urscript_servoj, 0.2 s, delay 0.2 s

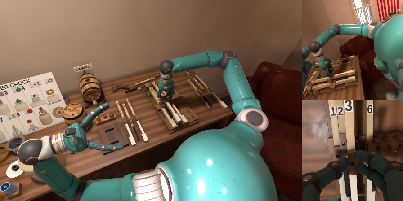R joints 124 56 -85 102 -78 88 -13, 501 -102 119, 3 -6 -100, -10 -99 6, 8, tips 0 -13 145, 12 12 146, -12 12 146. L joints 53 53 52 118 -33 95 -119, 279 273 393, -8 -99 -7, -93 10 -35, 126, tips 0 75 145, 12 -74 147, -12 -74 147. Torso joints 385. Base. Camera -67 315 893, 57 -32 -75, -49 -87 0
servoj([2.1693, 0.9803, -1.4751, 1.7755, -1.3690, 1.5305, -0.2220]) # right
rq_move(239) # right
set_thumb([0.000, -0.013, 0.145]) # right
set_index([0.012, 0.012, 0.146]) # right
set_middle([-0.012, 0.012, 0.146]) # right
servoj([0.9288, 0.9235, 0.9061, 2.0538, -0.5798, 1.6649, -2.0826]) # left
rq_move(0) # left
set_thumb([0.000, 0.075, 0.145]) # left
set_index([0.012, -0.074, 0.147]) # left
set_middle([-0.012, -0.074, 0.147]) # left
set_torso([0.385])
set_base([0.000, 0.000, 0.0000])

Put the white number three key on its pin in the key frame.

servoj([2.1566, 0.9874, -1.4864, 1.8267, -1.4255, 1.4963, -0.1770]) # right
rq_move(255) # right
set_thumb([0.000, -0.001, 0.140]) # right
set_index([0.012, 0.002, 0.142]) # right
set_middle([-0.012, 0.002, 0.142]) # right
